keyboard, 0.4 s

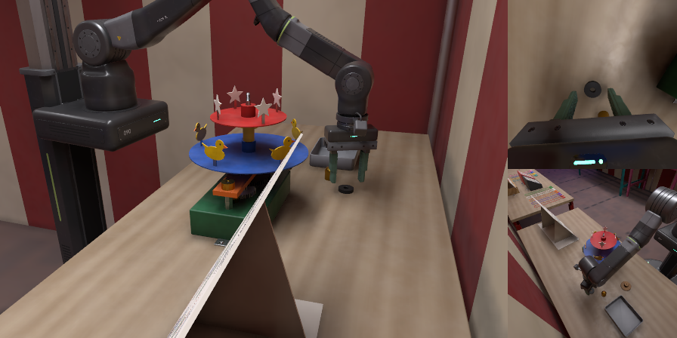R 216 390 910, 0 100 0, -100 0 -7, 56. Base. Camera 426, 0 38 93, 100 1 0

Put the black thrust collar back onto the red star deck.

> f9
